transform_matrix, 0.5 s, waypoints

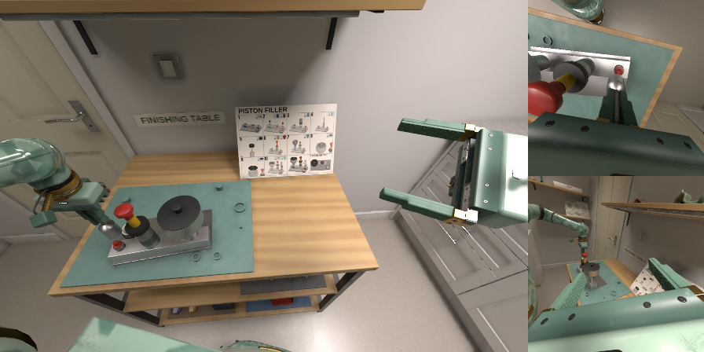R 377 -134 445, 30 95 -7, 89 -25 39, 110. L 310 494 184, 0 1 -100, -26 97 1, 10. Base. Camera 129 16 626, 69 14 -71, 20 -98 0
right matrix: -0.349 0.888 0.298 0.377 0.180 -0.248 0.952 -0.134 0.919 0.386 -0.073 0.445; gripper: 0.110
left matrix: -0.966 -0.259 0.005 0.310 -0.258 0.966 0.008 0.494 -0.006 0.006 -1.000 0.184; gripper: 0.010
base: 0.000 0.000 0.000

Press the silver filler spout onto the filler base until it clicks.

right matrix: -0.349 0.888 0.299 0.377 0.180 -0.249 0.952 -0.134 0.919 0.386 -0.073 0.445
left matrix: -0.929 -0.369 0.004 0.296 -0.369 0.929 0.008 0.497 -0.007 0.006 -1.000 0.183; gripper: 0.000
